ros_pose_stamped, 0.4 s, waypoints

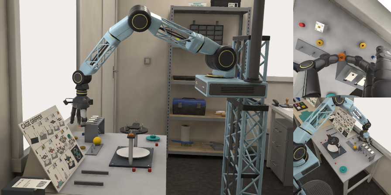R 830 -21 107, 2 1 -100, 38 -92 0, 16, tips 0 -22 158, 30 107 171, 0 18 160, -30 104 173. Base. Camera 516 1873 574, -3 -99 -15, -100 2 3
pose: {position: {x: 0.8300, y: -0.0205, z: 0.1066}, orientation: {x: -0.981, y: -0.195, z: -0.012, w: 0.000}}
gripper: {position: 0.0162}
thumb: {thumb_x: 0.0000, thumb_y: -0.0216, thumb_z: 0.1577}
index: {index_x: 0.0303, index_y: 0.1072, index_z: 0.1706}
middle: {middle_x: 0.0000, middle_y: 0.0179, middle_z: 0.1596}
ring: {ring_x: -0.0303, ring_y: 0.1036, ring_z: 0.1731}
base: {forward: 0.0000, left: 0.0000, turn_left: 0.000}

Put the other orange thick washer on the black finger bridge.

pose: {position: {x: 0.7474, y: 0.0045, z: 0.1920}, orientation: {x: -0.955, y: -0.296, z: -0.006, w: 0.001}}
gripper: {position: 0.0015}
thumb: {thumb_x: 0.0000, thumb_y: -0.0060, thumb_z: 0.1489}
index: {index_x: 0.0303, index_y: 0.0996, index_z: 0.1745}
middle: {middle_x: 0.0000, middle_y: -0.0063, middle_z: 0.1445}
ring: {ring_x: -0.0303, ring_y: 0.1082, ring_z: 0.1699}
base: {forward: 0.0000, left: 0.0000, turn_left: -0.001}
